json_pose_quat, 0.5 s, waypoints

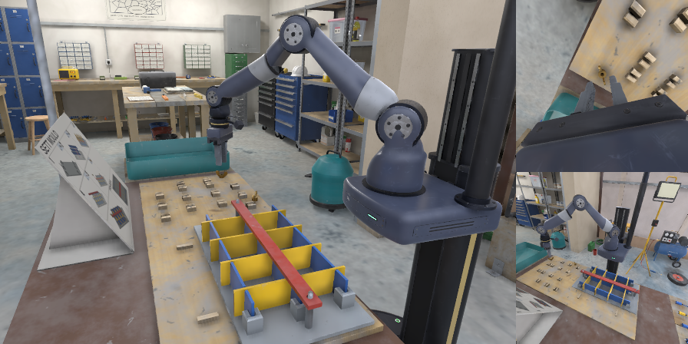R 462 -412 75, -1 1 -100, 58 82 0, 30. Base. Camera 664 751 434, -26 -91 -32, -96 28 1
{"arm": {"position": [0.462, -0.412, 0.075], "rotation": [0.004, -0.304, -0.953, -0.002], "gripper": 0.030}, "base": [0.000, 0.000, 0.000]}

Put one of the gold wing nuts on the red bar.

{"arm": {"position": [0.463, -0.412, 0.066], "rotation": [-0.001, -0.306, -0.952, -0.001]}}
